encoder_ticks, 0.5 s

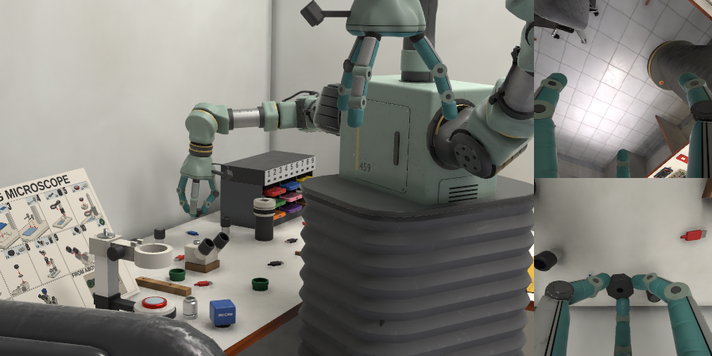R joints 107 120 -109 98 -133 97 132, 160 -699 96, 6 -12 -99, 100 -1 6, 28, tips 0 -26 147, 18 10 146, -16 9 147. L joints 151 49 -127 75 -119 148 -131, 426 418 506, -1 0 -100, 0 -100 0, 142, tips 0 82 147, 71 -41 147, -71 -41 147. Torso joints 334. Base. Camera 1071 1248 638, -49 -85 -21, -87 50 2
3263,3410,803,3164,531,3151,3550,28,0,-26,147,18,10,146,-16,9,147,3764,2610,608,2900,696,3737,556,142,0,82,147,71,-41,147,-71,-41,147,334,0,0,2048

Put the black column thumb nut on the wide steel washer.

3263,3410,804,3164,531,3151,3550,13,0,-9,139,-2,-2,134,3,-5,136,3765,2611,608,2902,696,3737,557,142,0,82,147,71,-41,147,-71,-41,147,334,56,50,2046
